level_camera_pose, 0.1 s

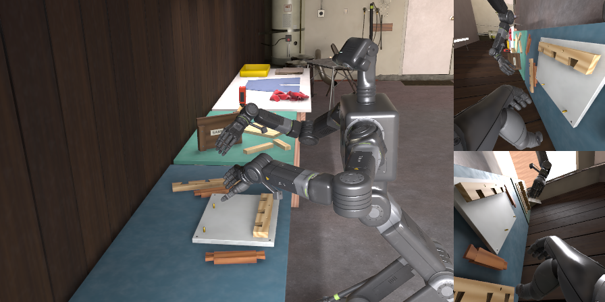R -36 670 1872, -59 79 -14, -12 -26 -96, 66, tips 15 6 124, 21 87 126, 4 88 125, -12 88 122, -27 90 109. L -21 649 1399, -71 67 21, -27 0 -96, 62, tips 15 -8 124, 21 -85 125, 4 -86 126, -12 -85 122, -28 -87 109. Base. Camera 842, -1 34 94, 100 4 0
R491668718441579486488474404066t500500500i500500500m500500500r500500500l500500500 L495662600429567521473500404062t500500500i500500500m500500500r500500500l500500500 B500500500

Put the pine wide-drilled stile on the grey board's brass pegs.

R489673721436576488499484401066 Li500499500m500499500
